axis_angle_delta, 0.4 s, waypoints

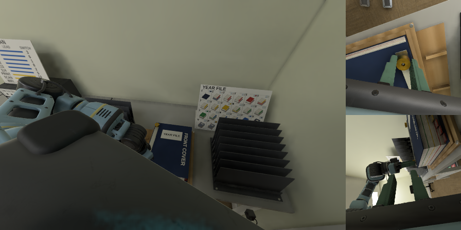R 247 -14 146, 29 96 -2, 1 -3 -100, 28. L 257 286 105, 0 -1 -100, 18 98 0, 25. Base. Head 30 45. Camera 103 41 681, 61 35 -71, 50 -87 0

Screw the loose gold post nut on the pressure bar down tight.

left position: 0.0 0.0 0.0; rotation: 0.00 -0.01 -1.00 2.0; gripper: 0.0
base: 0.0 0.0 0.0
